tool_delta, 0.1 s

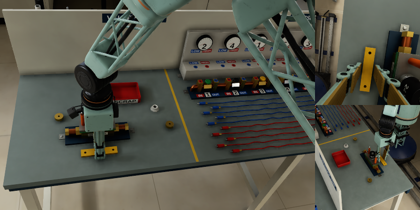R -101 852 605, 0 100 0, -21 0 98, 41. Camera 876, 8 71 70, 99 -12 0

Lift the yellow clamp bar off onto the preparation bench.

R500500492500500500500
